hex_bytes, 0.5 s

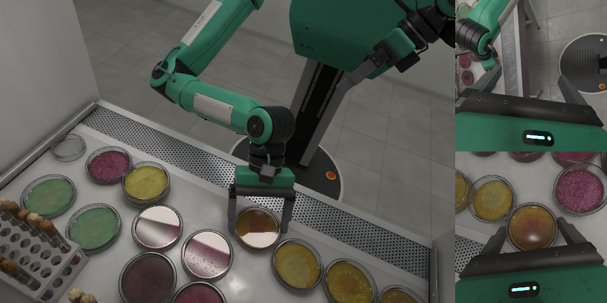R 123 554 268, 1 82 -58, -100 0 -2, 99. L 290 346 491, -50 86 -2, 58 35 74, 110. Camera 1395, 8 77 64, 99 -11 0

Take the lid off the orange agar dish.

87081B74F80080080030F800800800800800800000
